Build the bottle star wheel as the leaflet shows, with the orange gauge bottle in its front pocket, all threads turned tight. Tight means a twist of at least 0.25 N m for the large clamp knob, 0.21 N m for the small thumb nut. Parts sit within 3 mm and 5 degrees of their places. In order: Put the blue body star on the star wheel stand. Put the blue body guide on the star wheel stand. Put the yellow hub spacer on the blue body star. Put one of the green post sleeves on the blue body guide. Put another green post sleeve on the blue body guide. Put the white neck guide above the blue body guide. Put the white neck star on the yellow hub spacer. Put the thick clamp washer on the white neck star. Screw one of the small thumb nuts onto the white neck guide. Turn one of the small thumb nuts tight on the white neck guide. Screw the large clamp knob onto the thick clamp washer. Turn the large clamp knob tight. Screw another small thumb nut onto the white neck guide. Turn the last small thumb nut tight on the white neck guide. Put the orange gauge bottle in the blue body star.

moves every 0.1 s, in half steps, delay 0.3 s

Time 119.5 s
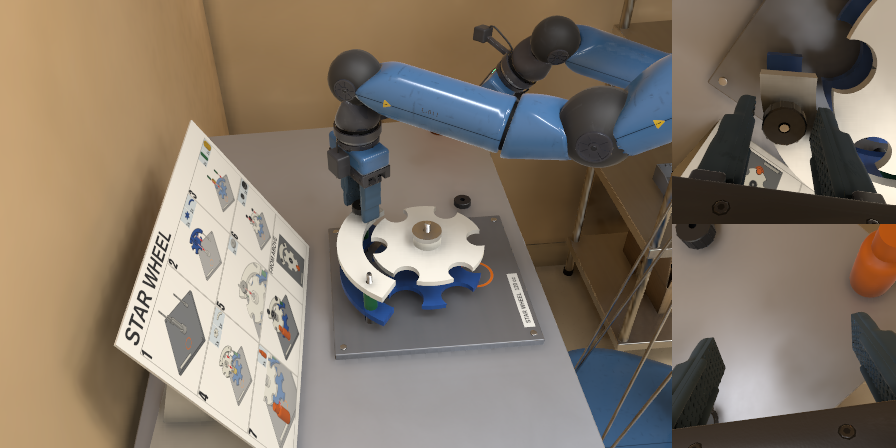C541 R548663513445577533551500586094e657641501 L501665453500600501560501420042e574611420

hold
hold
hold
hold
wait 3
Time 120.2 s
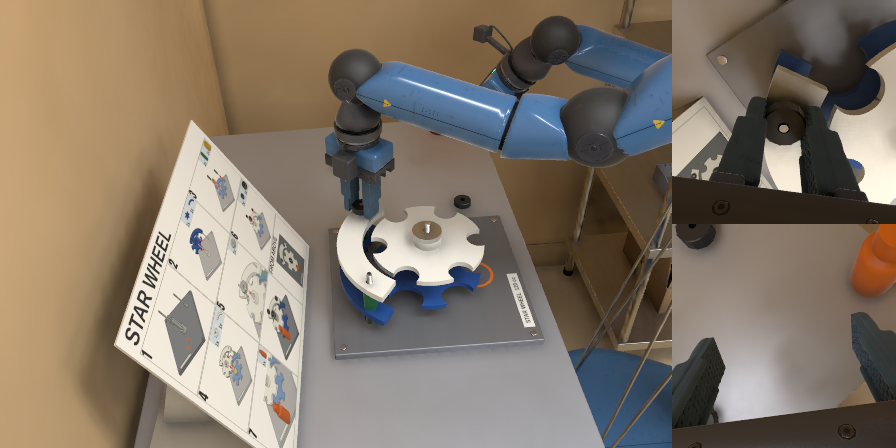C541 R548663513445577533551500586094e657641501 L501665453499600501578501438028e574611420

hold
L500496500500544500500
L500496500500586500500
L500496500500598500500
L500496500499600502500
L499496502499600502500
L499496502500600500500
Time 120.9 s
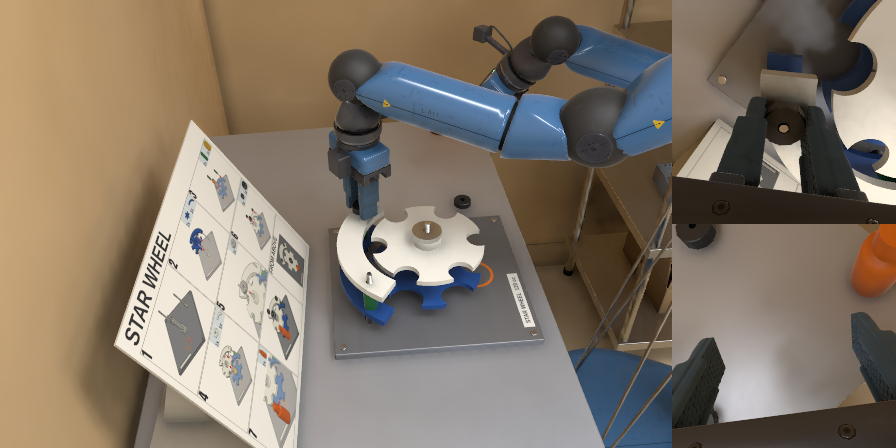C541 R548663513445577533551500586094e657641501 L501665453500600501546501411028e574611420

L499496502500602500500
L499496502499602502500
L499496502499600502500
L499496502499600502500
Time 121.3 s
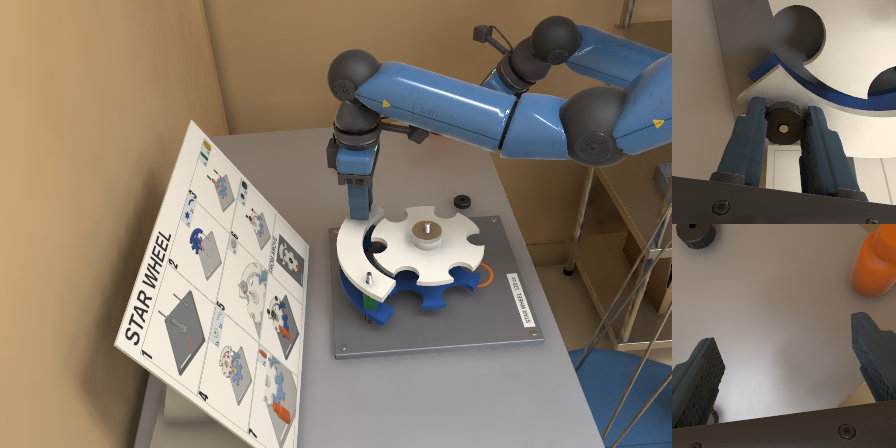C541 R548663513445577533551500586094e657641501 L501665453500600501471501404028e574611420

L499496502500600500500
L502496501500600500500
L500496500500600500500
L500496500500600500500
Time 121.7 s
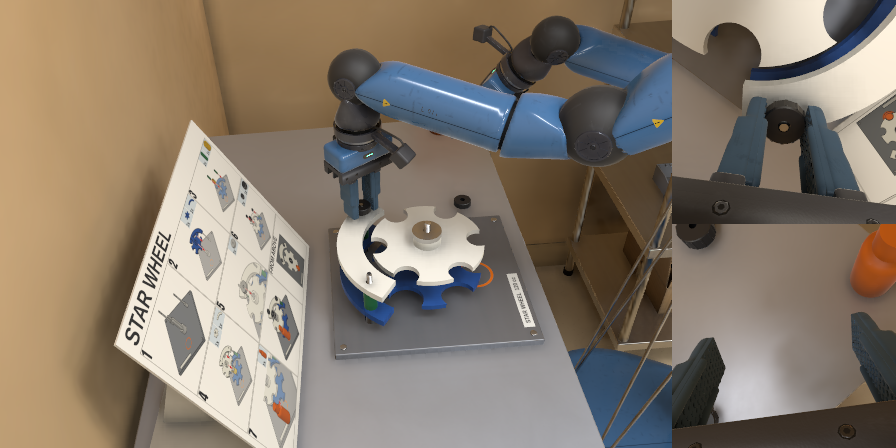C541 R548663513445577533551500586094e657641501 L501665453500600500412500452027e574611420

L500496500500600500500
L500496500500602500500
L500496500501602503500
L500496500501598503500
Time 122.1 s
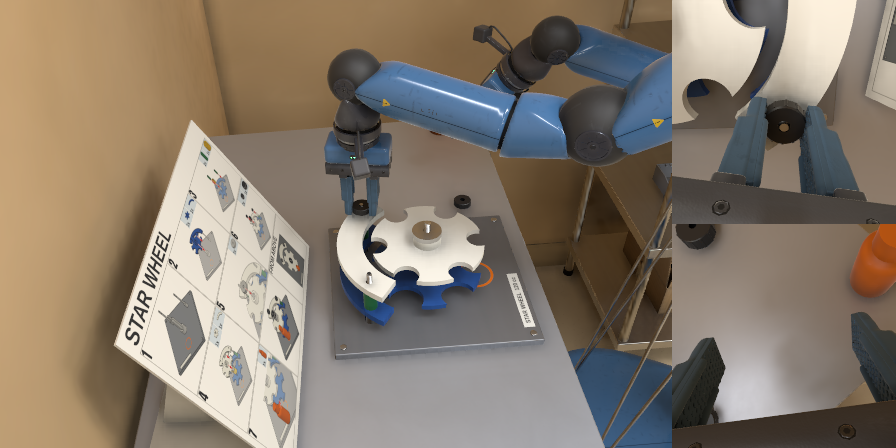C541 R548663513445577533551500586094e657641501 L501666453500600500404500526027e574611420

L500500500500474500500
hold
hold
hold
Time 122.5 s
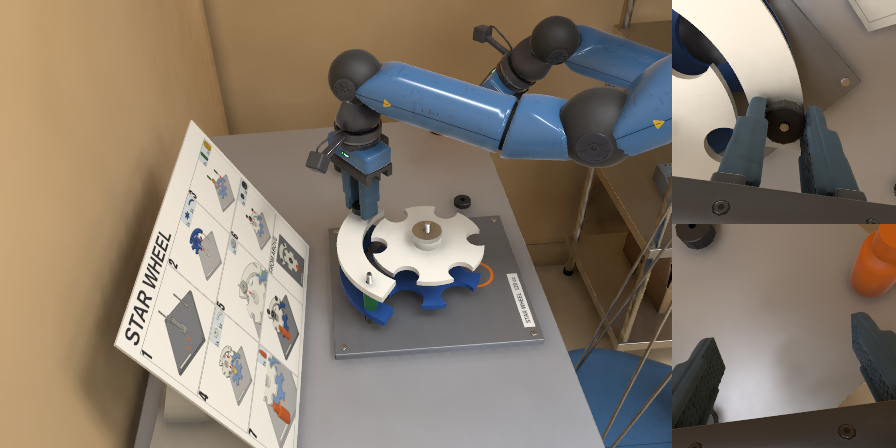C541 R548663513445577533551500586094e657641501 L501665453500600500437499578027e574611420

hold
L502500501500524500500
L502500501500548500500
L502500501500538500500
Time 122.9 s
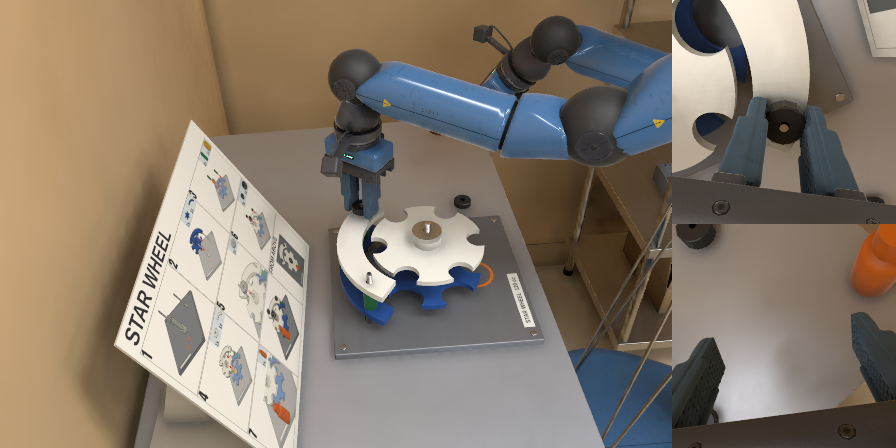C541 R548663513445577533551500586094e657641501 L501665453500600500420499560027e574611420

L500500500500516500500
hold
hold
hold
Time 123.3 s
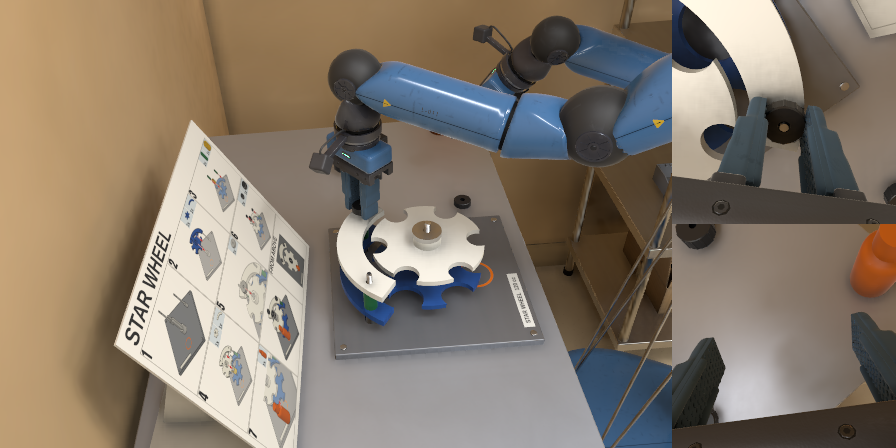C541 R548663513445577533551500586094e657641501 L501665453500600500434500575027e574611420

hold
hold
hold
L500502500500504500517
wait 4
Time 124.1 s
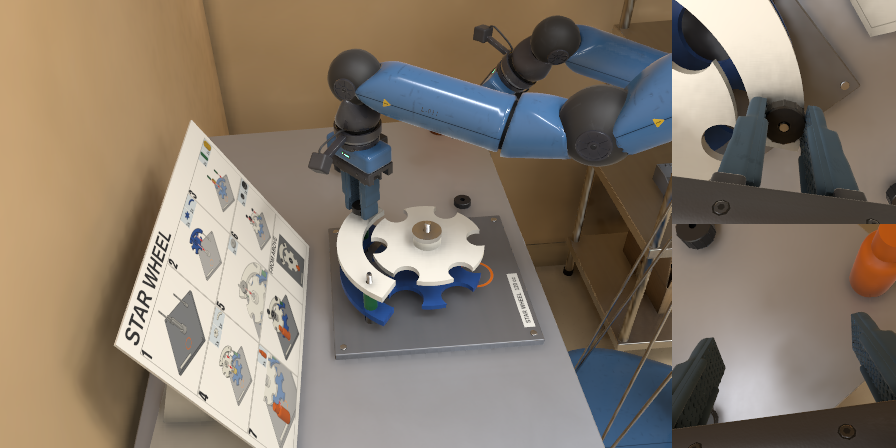C541 R548663513445577533551500586094e657641501 L501666453500600500435500576027e574610420

hold
hold
hold
hold
R477502499498504499500 L503470497500494500500
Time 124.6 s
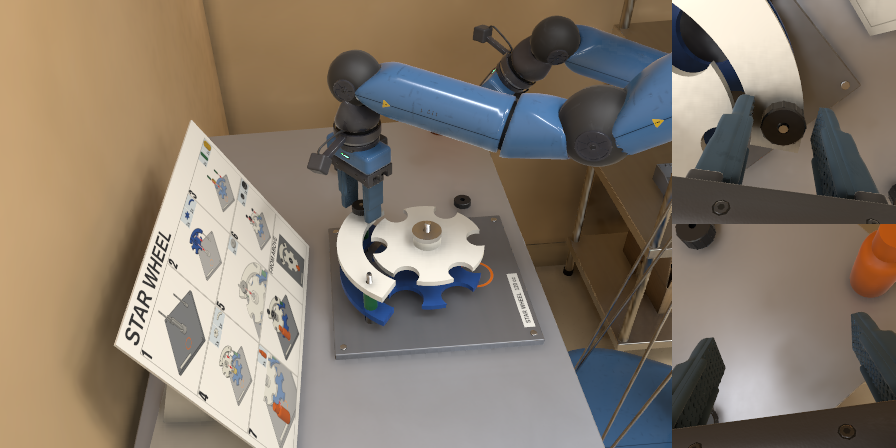C541 R548663513445577533551500586094e657641501 L501666453500600500436500577044e574611420

R451504498499508497500 L509444495501482503503
R428506499499512497500 L521452483505450504500
R413508499497514497500 L532472470508420506506
R406508496497514497500 L538486467512408507500
R406508496497516497500 L541494466515404506503
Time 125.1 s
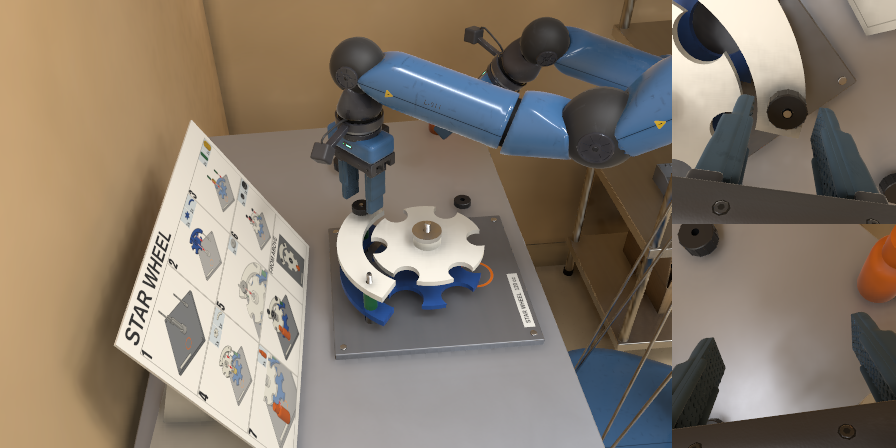C541 R543663513446577534553500585094e650643500 L502659452499600501431499572044e575612419

R405508498496516498500 L541498466516404503500
R405506498498516499500 L538500467516406503503
R414506497499514497500 L540500467519406502500
R425506498499512497500 L541500466522406501503
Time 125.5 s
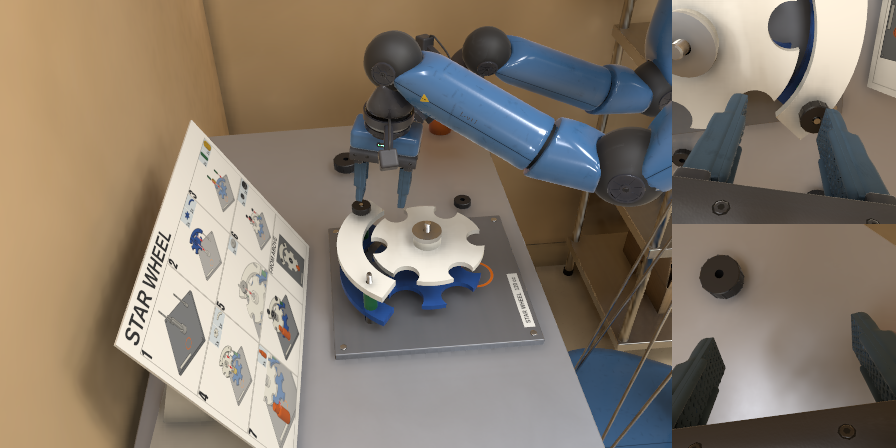C541 R522666513453579538563500578094e625644498 L510655445491599506401490514053e585624413

R442504499498510499500 L539498465525406498500
R460502498 L538498467525408498503
R481500498499502502500 L540498467528408497500
L540498467530408496503
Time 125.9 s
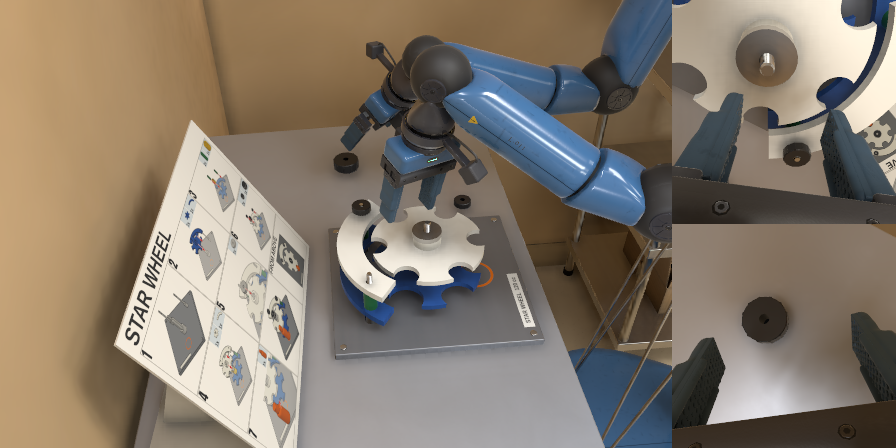C541 R502668512459581542571500570094e604639495 L518655438482598512418492443059e597633406

L540498467531410494500
L540498467534410493503
L540498467536412492500
L538498467537412490503
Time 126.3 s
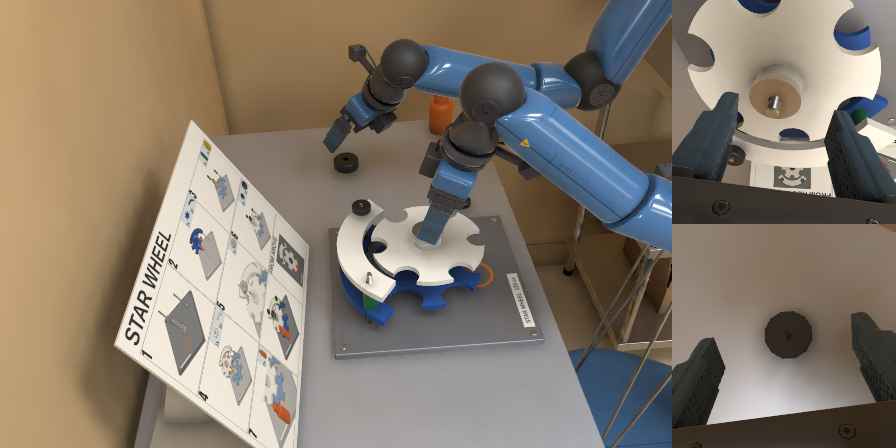C541 R497668512460581543573500568094e598637495 L527655430474595517475511404065e609639400

L538498467540414489500
L538498467542414490503
L540498467542414488500
L540498467543416486503
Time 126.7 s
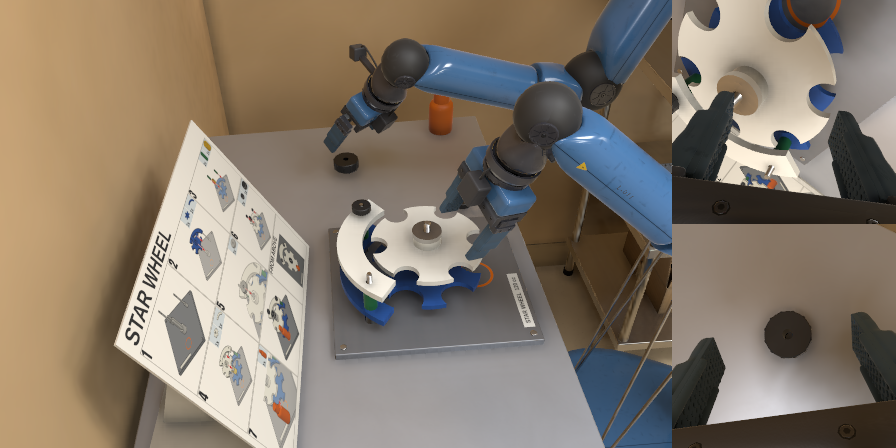C541 R497668512460581543573500568094e598637495 L536654423466591522542536417071e622643394

L538498468546418485500
L535502469548418484500
L531510474551420483500
L524518480551422483503
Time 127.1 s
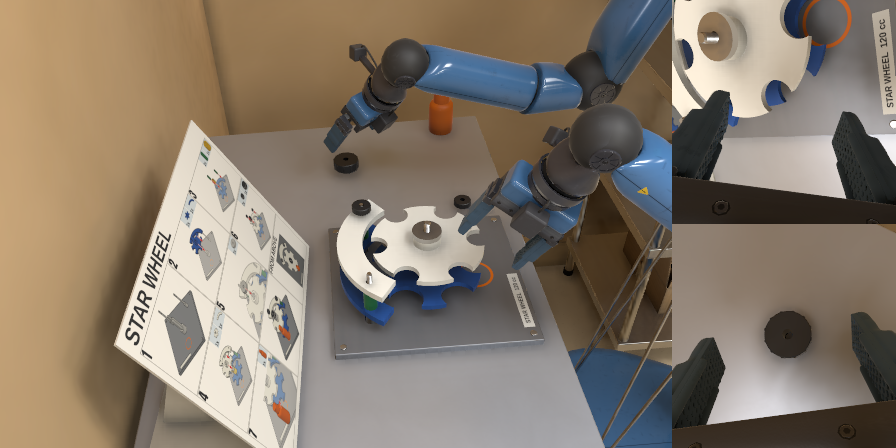C541 R497668512460581543573501568094e598637495 L545654415458587526584548474077e638644391

L517526486552426481500
L510532491549432482500
L504530495539446484500
L501524498529460489500
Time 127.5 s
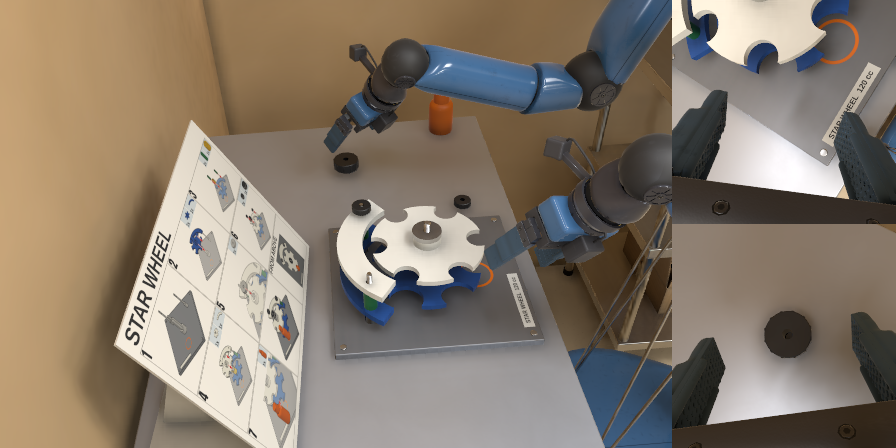C541 R497668512460581543573500568094e598637495 L552656410451581531583533545080e653643391

L500514500516478494500
hold
hold
hold
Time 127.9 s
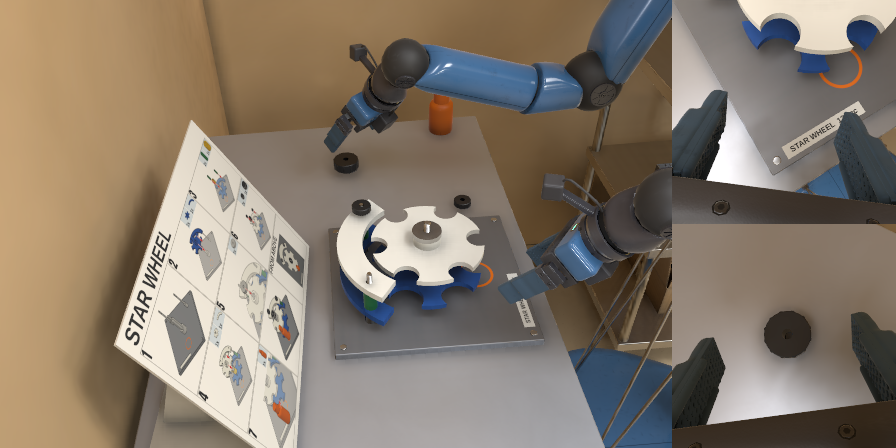C541 R497668512460581543573500568094e598637495 L553662408446577534557504582080e661641392

R507500488
R515500476
R516500474
R513498480
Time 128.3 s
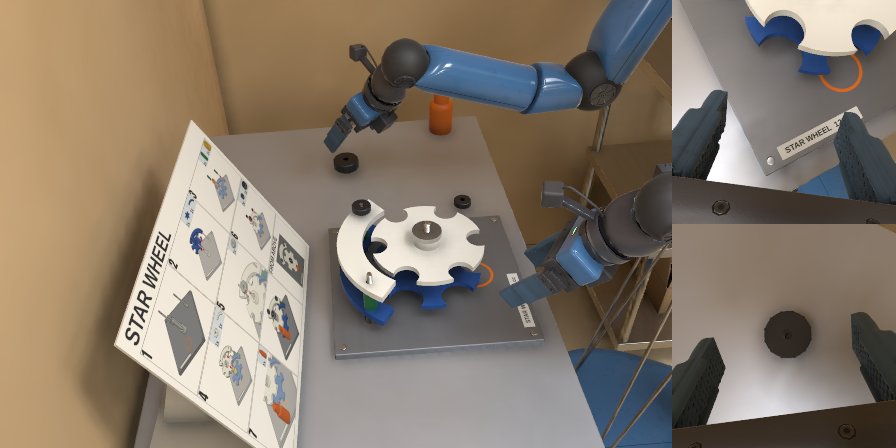C541 R497668512460581543573501568094e598637495 L553663408446577534555502584080e661641392

R507498488
hold
hold
R496506505494500493497
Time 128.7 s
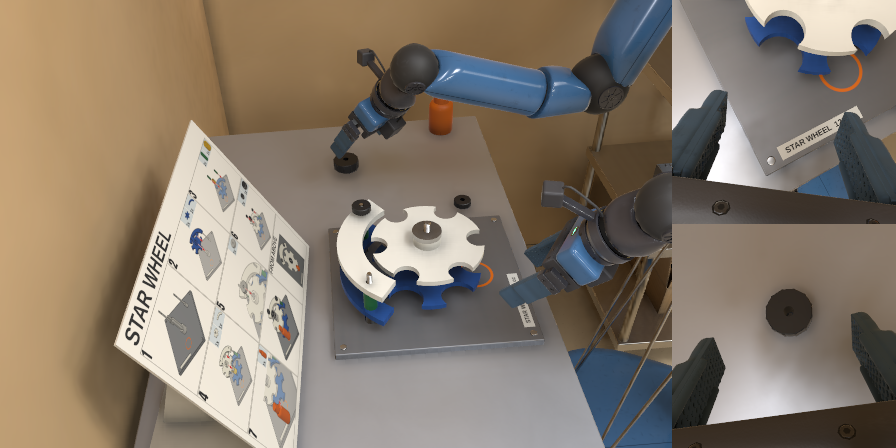C541 R500668506460581543573501568094e601638493 L553663408446577534555502584080e661641392

R494514508487500485492
R490518513480500480500
R488524517475500476490
R487524516472500475500
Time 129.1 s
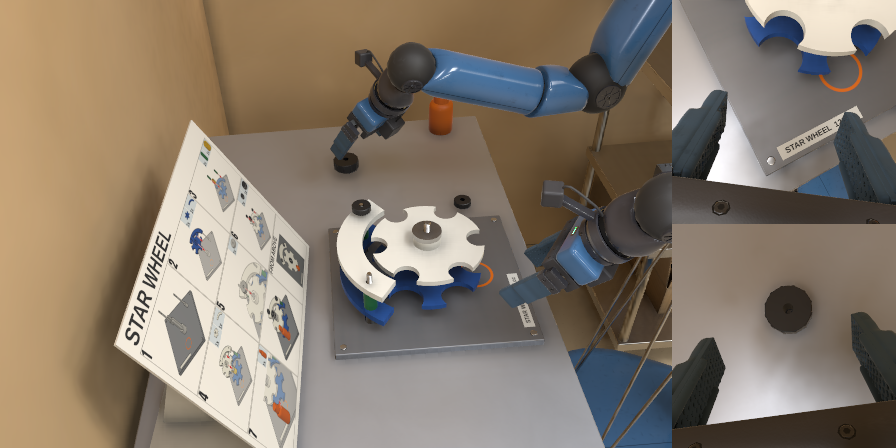C541 R500669507464585539573500568090e598637494 L553663408446577534555502584080e661641392

R487524516472500475494
R488524517472500475500
R488526517472500475496
R487532514476500479500
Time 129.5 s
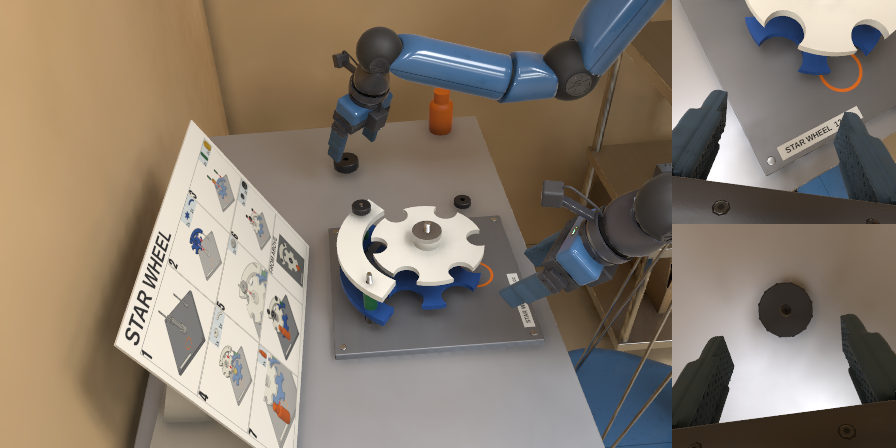C541 R497674510479595523573500568074e590633497 L553663408446577534555502584080e661641392

R491540511481500483500
R496542505488500488500
R499538502
R500524500
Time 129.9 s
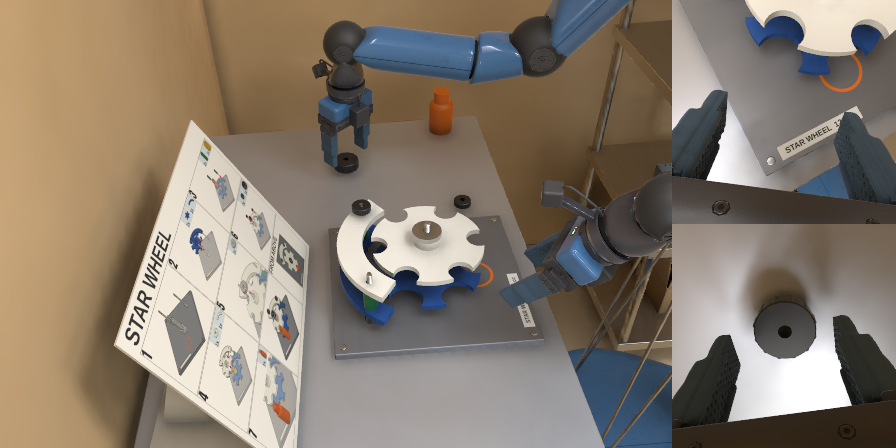C541 R494683514498600502573500568070e575623505 L553663408446577534555502584080e661641392

hold
hold
hold
hold
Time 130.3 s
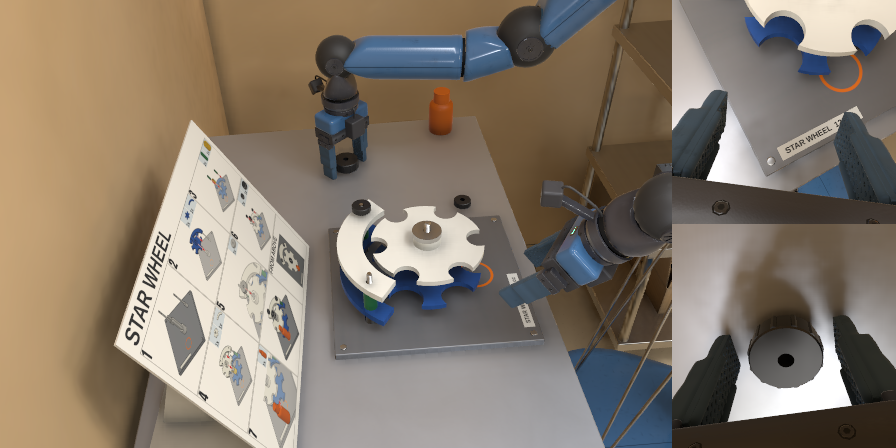C541 R494688514501600500573499568070e573621505 L553663408446577534555502584080e661641392

R502500501500500500460
R502500501500500500460
R501498498500500500460
R501498498500500500460
R500500500500500500460
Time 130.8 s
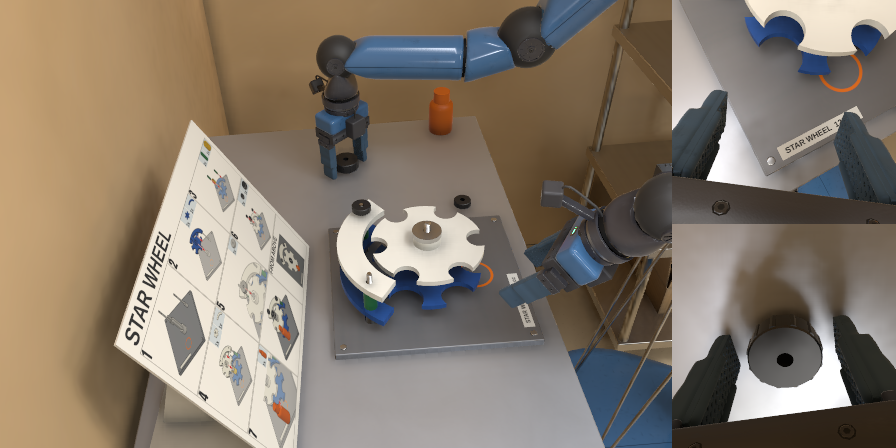C541 R494688515500600500573500568062e573621505 L553663408446577534555502584080e661641392

R500500500500500500490
R500500500500500500490
R500500500500500500490
hold
hold
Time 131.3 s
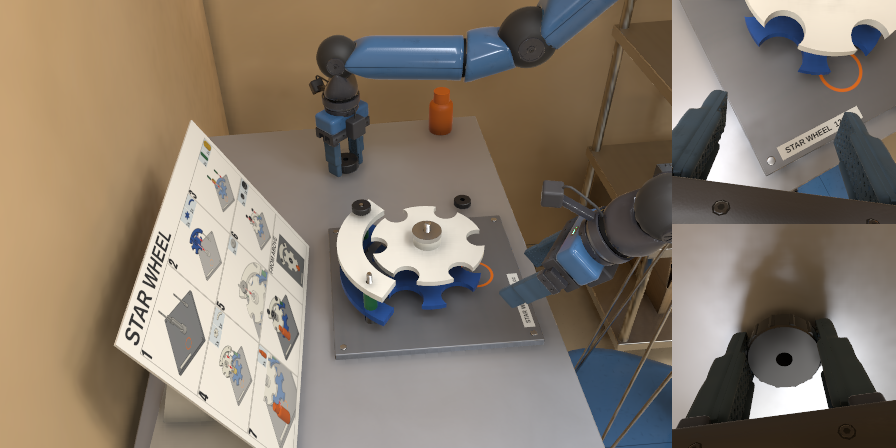C541 R494688514500600500573500568046e573621505 L553663408446577534555502584080e661641392

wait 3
R500496500 L500496500
R500484500e502486501 L500484500e502484501
R500468500e502468501 L500468500e502466501
R500454500e500458500 L500456500e500458500
R502446501e502460501 L503450499e497460501
R502450501e502462501 L500450500e497460501
R500460500e500460500 L500458500e500460500
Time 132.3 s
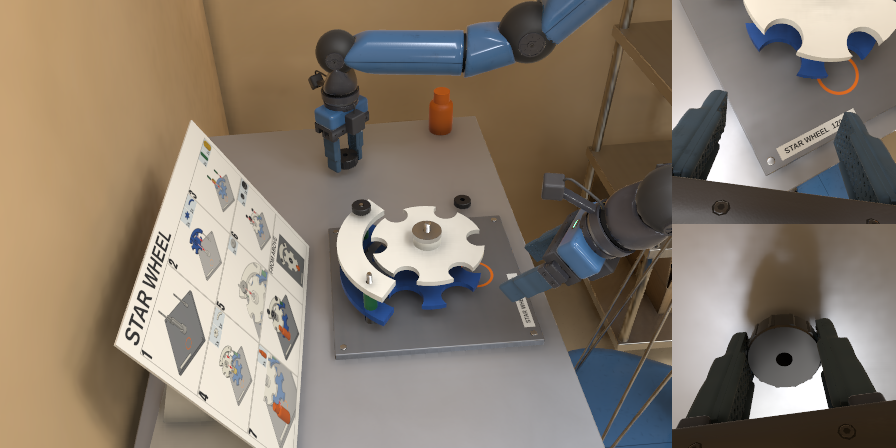C541 R494683514500600500573500568046e573615505 L553658408446577534555502584080e661635392

R500462500e500460500 L500462500e502460501
R500460500e500460500 L500460500e502460501
R500458500e500460500 L500460500e502460501
R500464500e500460500 L500464500e502460501
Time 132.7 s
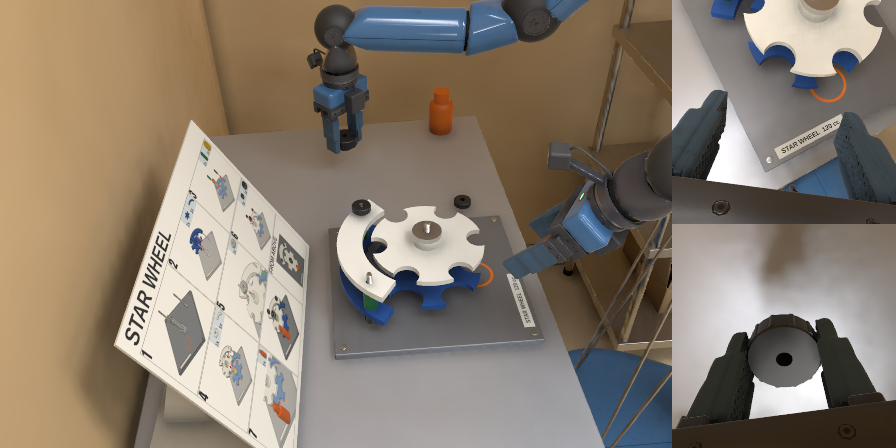C541 R494674514500600500573500568046e573609505 L553648408446577534555502584080e661629392

R500474500e500462500 L502476501e506460501
L500490500
L500498500
hold
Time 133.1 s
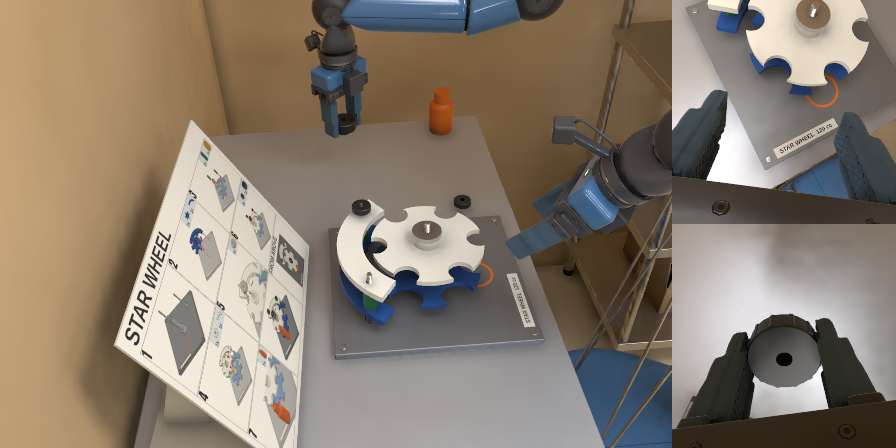C541 R494665514501600500573500568046e573600505 L553640408446577534555502584080e661620392

hold
hold
R512494477500492500500
R524488449500482500500
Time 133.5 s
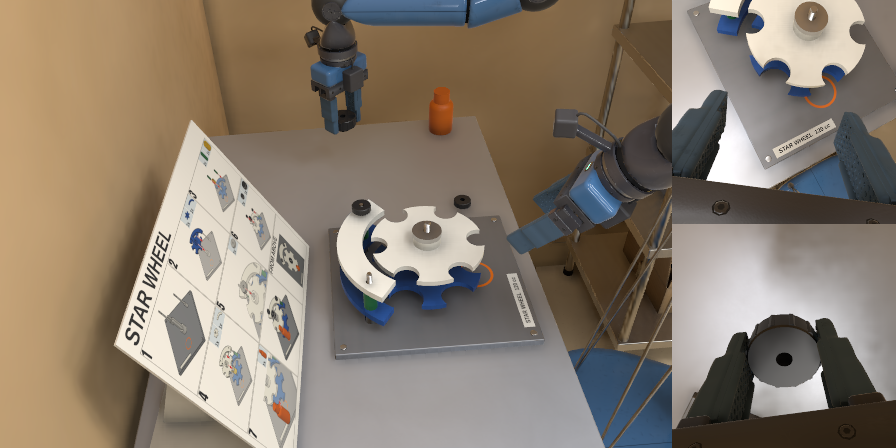C541 R494664514500600500573500568046e573597505 L553639408446577534555502584080e661617392

R534484427500474500500
R540480413500470500500
R544480408500466500500
R544482408498466499500
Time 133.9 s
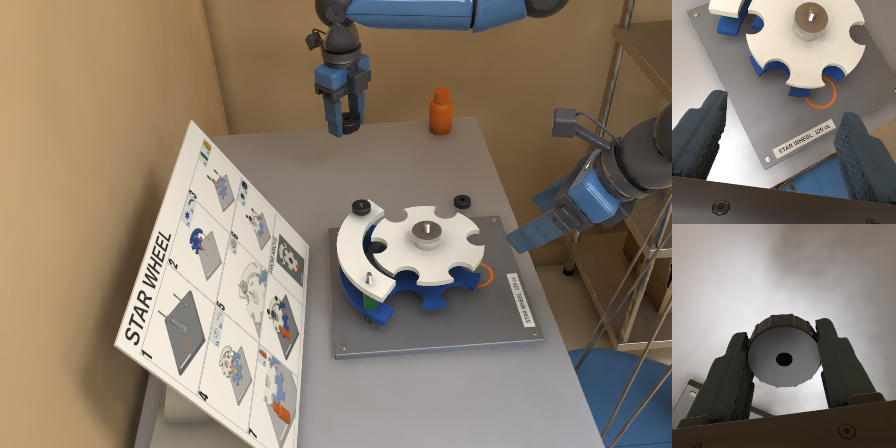C541 R497662507500600500567500575046e578602501 L553639409446577534555502584080e661617392

R542482407498466499500
R542480407500466500500
R543480405500466500500
R543482405498466499500
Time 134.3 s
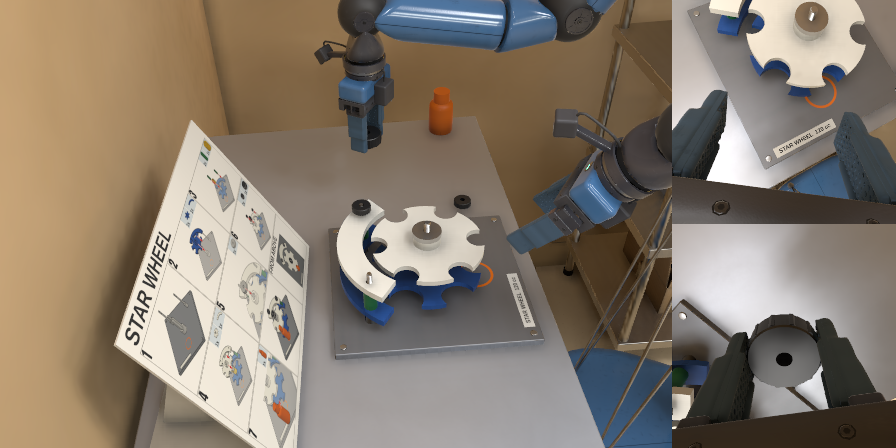C541 R506659489500600500548500588046e585607495 L553639408446577534555502584080e661617392

R543482405498468499500
R542480407498468499500
R544480408500466500500
R544482408500466500500
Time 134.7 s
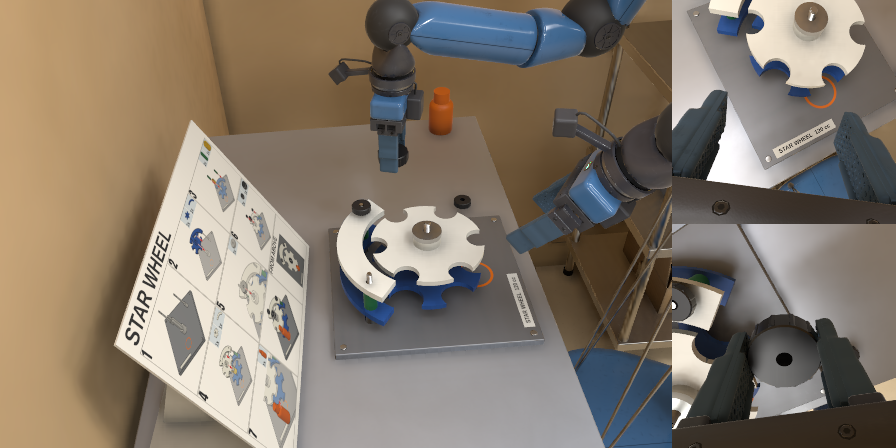C541 R516655468500600500523500597046e592610488 L553638408446577534555502584080e661617392

R540486413498468499500
R533492425498470499500
R523508451500476500500
R512524477500482500500
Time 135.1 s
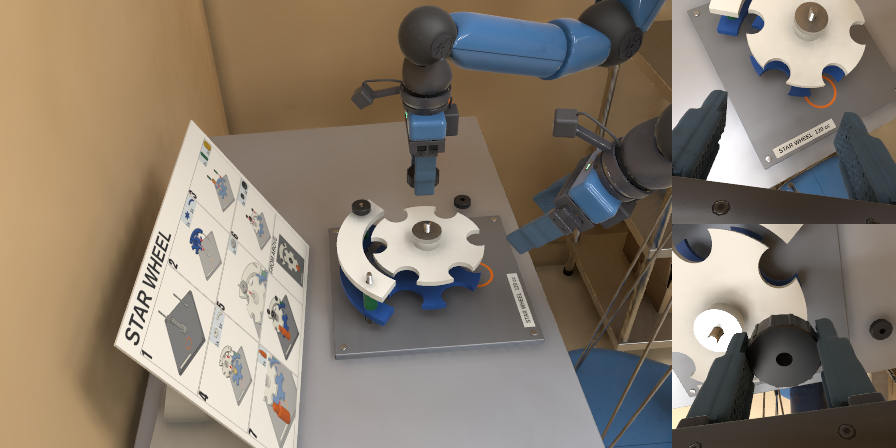C541 R526650447499600500497500600046e596610481 L553638408446577534555502584080e661617392

R503520493
R500506500
hold
R499498502500500500500
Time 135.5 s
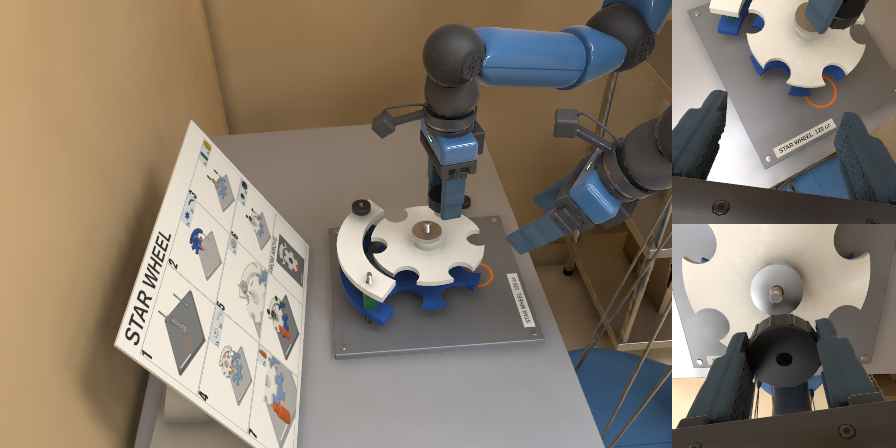C541 R531652435500600500478500598046e598610477 L553638408446577534555502584080e661617392

R498498499
R480500496
R465504491
R470512494
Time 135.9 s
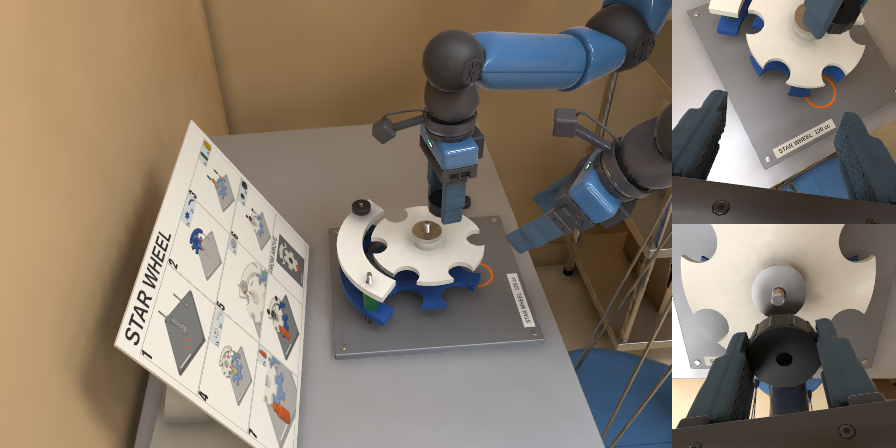C541 R531653436500600500478500597046e598610477 L553638408446577534555502584080e661617392

R484518497
R494518499
R498514499
R502514501
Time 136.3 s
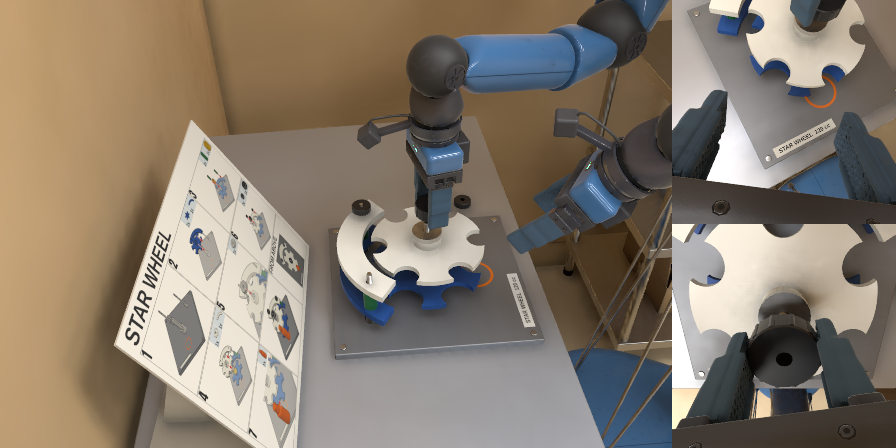C541 R525655434500600500478500597046e593608475 L553638408446577534555502584080e661617392

R502512501
R500508500
hold
hold
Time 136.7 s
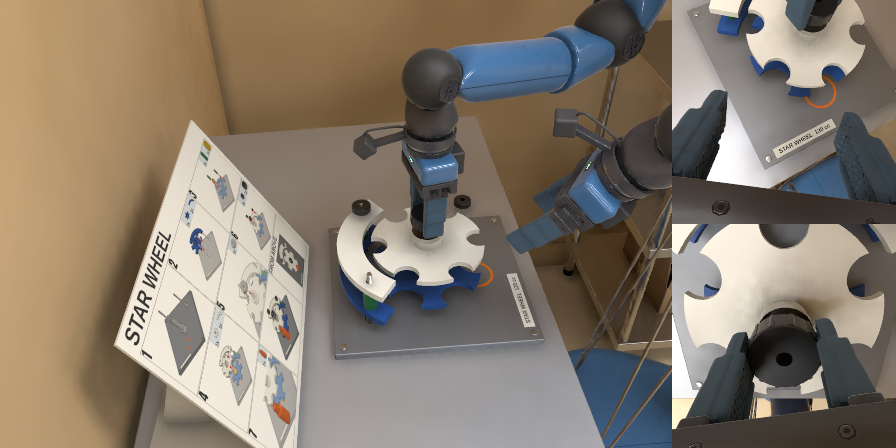C541 R525658434500600500478500597046e593607475 L553638408446577534555502584080e661617392

R500502500498546499500
R500502500498590499500
R500502500498606499500
R501502498498608499500
R501502498498608499500
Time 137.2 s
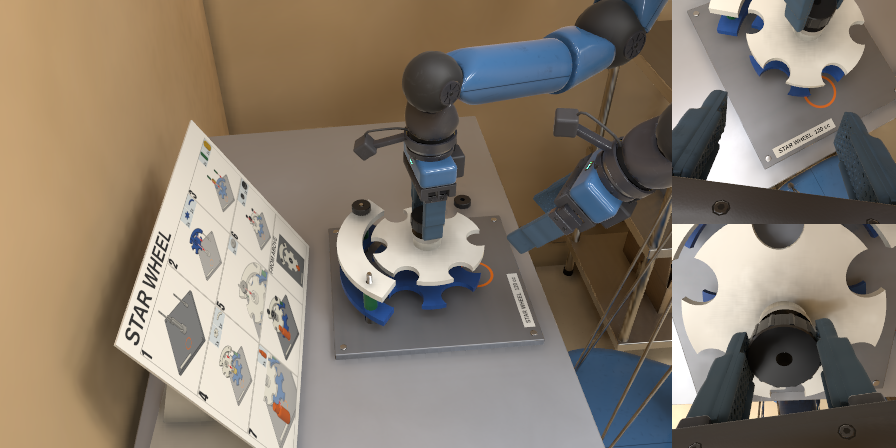C541 R524659434499600500492500600046e593607475 L553638408446577534555502584080e661617392

R501502498497608501500
R501502498497608501500
R499502497497608501500
R499502497497608501500
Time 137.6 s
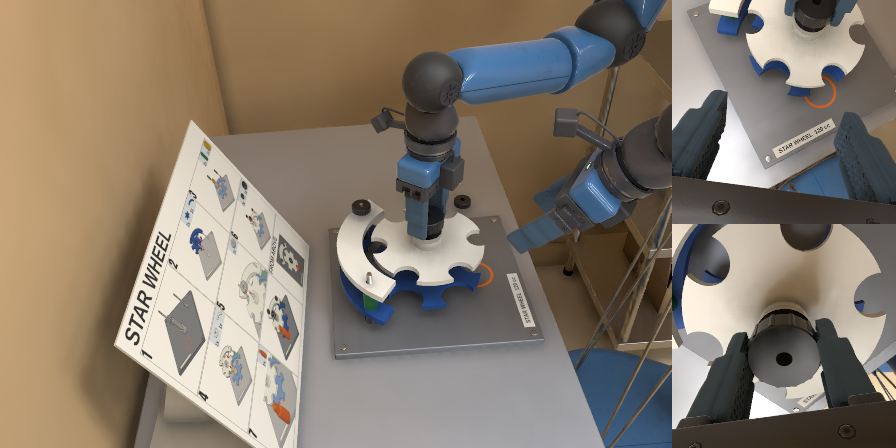C541 R525659434500600500567500575046e593607475 L553638408446577534555502584080e661617392

R499502497497608503500
R499502497497608503500
R498502499498608504500
R498502499499608502500
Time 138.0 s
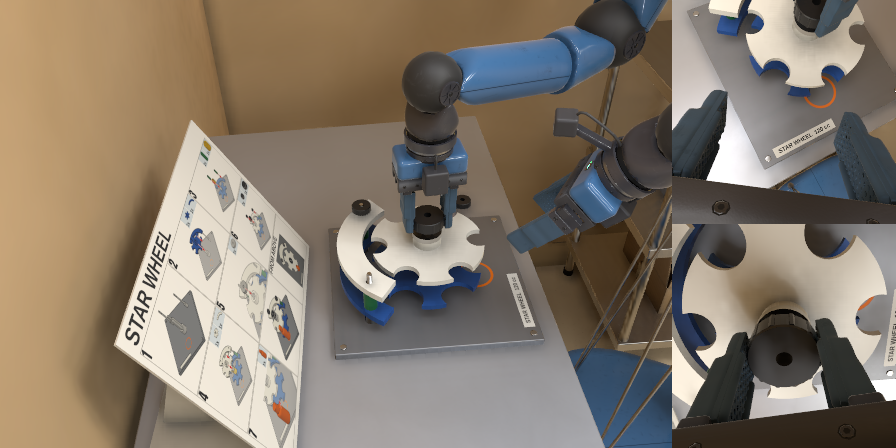C541 R525659434500600500600500502046e593607475 L553638408446577534555502584080e661617392

R498502499499608502500
R498502499499608502500
R498502499501608503500
R498502499501608503500
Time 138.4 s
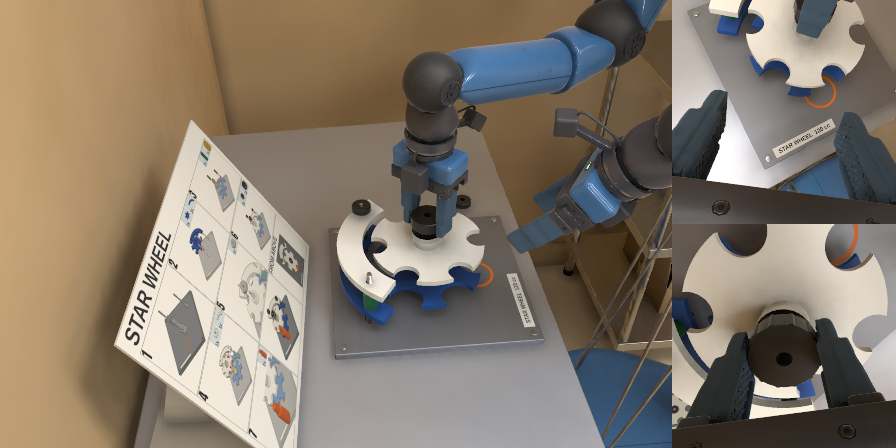C541 R525659434500600500569500428046e593607475 L553638408446577534555502584080e661617392

R498502499501608503500
R498502499501608503500
R497502501501608503500
R497502501501608503500
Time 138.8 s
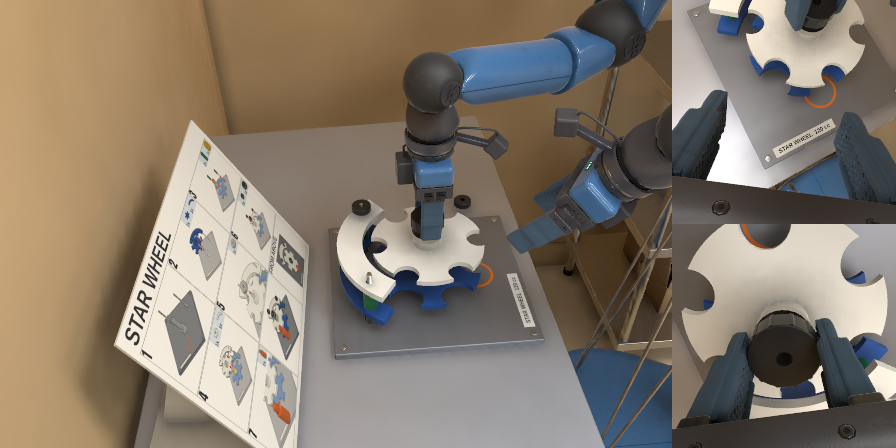C541 R525659434500600500494500400046e593607475 L553638408446577534555502584080e661617392

R497502501500608500500
R497502501500608500500
R497502501500608500500
R499502502500608500500
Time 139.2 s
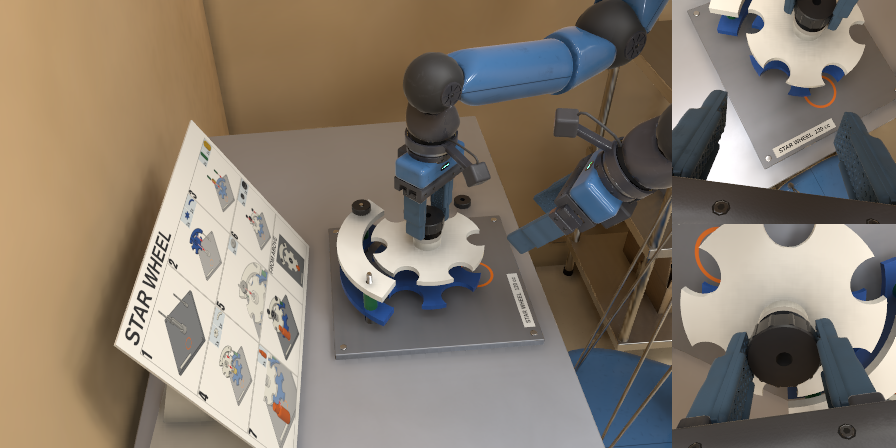C541 R525659434499600500423500436046e593607475 L553638408446577534555502584080e661617392

R499504502500608500512
R500504500500608500500
R500504500500600500500
R500502500500560500500
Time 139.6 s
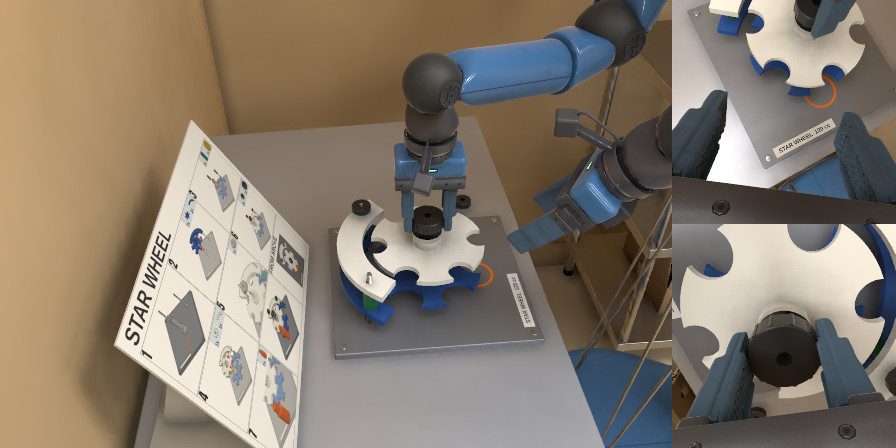C541 R525659434500600501401500513046e593607475 L553638408446577534555502584080e661617392

R500502500500520500500
R500500500
hold
hold
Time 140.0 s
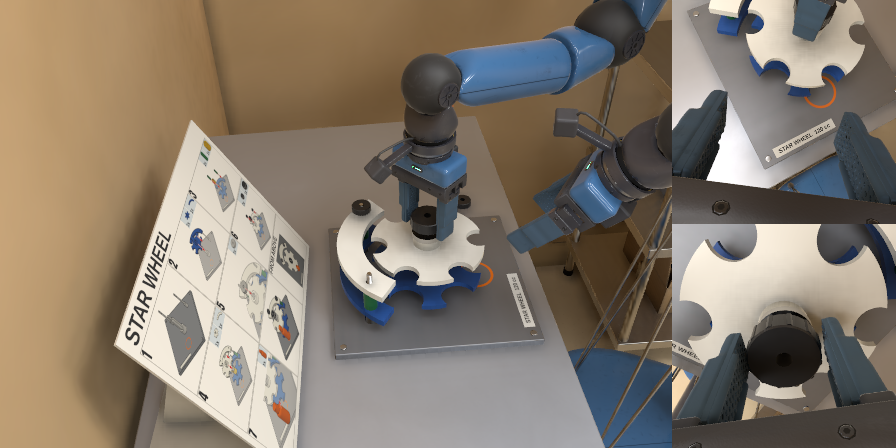C541 R525660434500600500431500572058e593607475 L553638408446577534555502584080e661617392

hold
hold
R500500500500454500500
R500500500500408500500
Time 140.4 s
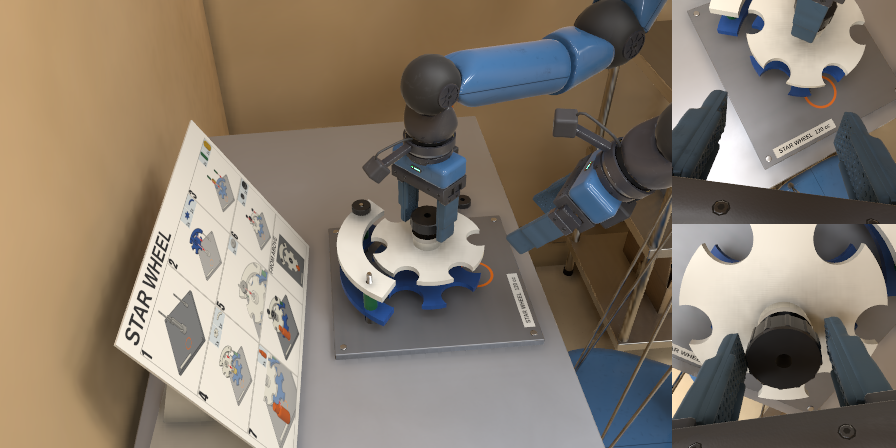C541 R525660434500600500432500573058e593607475 L553638408446577534555502584080e661617392

R500500500500394500500
R500500500498392499500
R500498500498390499500
R500498500500390500500
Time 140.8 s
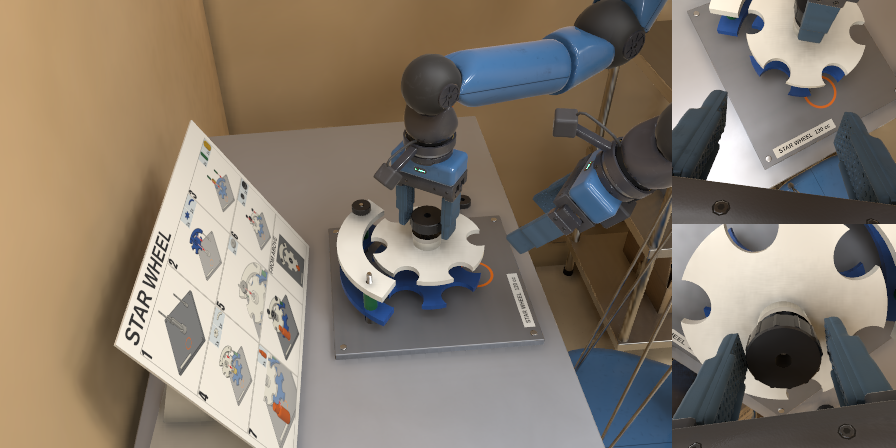C541 R525660434500600500411500546058e593607475 L553638408446577534555502584080e661617392

R500500500500392500500
R500500500500392500500
R500498500500392500500
R502498501500392500500
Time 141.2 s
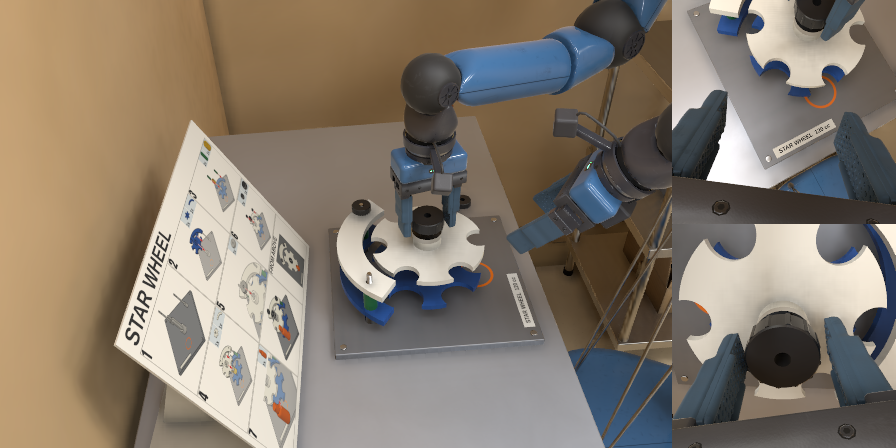C541 R525660434500600500411500455058e593607475 L553638408446577534555502584080e661617392

R502500501500392500500
R500500500501392498500
R500500500501392498500
R500500500500390500500
